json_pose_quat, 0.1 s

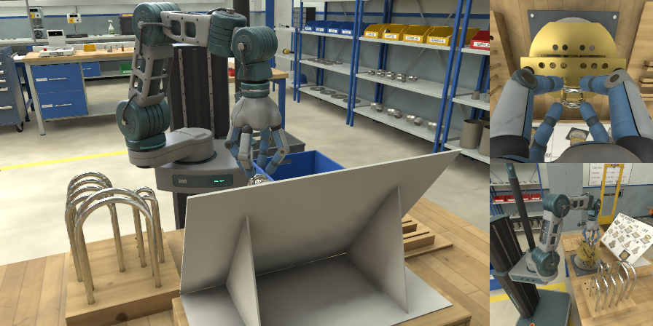R 421 205 226, 0 0 -100, 38 93 0, 42, tips 0 -29 157, 29 0 157, 0 32 157, -32 0 157. Base. Camera 1240 204 561, -93 -3 -37, -2 100 -2
{"arm": {"position": [0.421, 0.205, 0.226], "rotation": [0.000, -0.194, -0.981, 0.000], "gripper": 0.042, "thumb": [0.000, -0.029, 0.157], "index": [0.029, 0.000, 0.157], "middle": [0.000, 0.032, 0.157], "ring": [-0.032, 0.000, 0.157]}, "base": [0.000, 0.000, 0.000]}

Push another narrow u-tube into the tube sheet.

{"arm": {"position": [0.425, 0.160, 0.246], "rotation": [0.001, -0.195, -0.981, 0.001], "thumb": [0.000, -0.030, 0.158], "index": [0.030, 0.000, 0.157], "middle": [0.000, 0.031, 0.158], "ring": [-0.031, 0.000, 0.158]}}
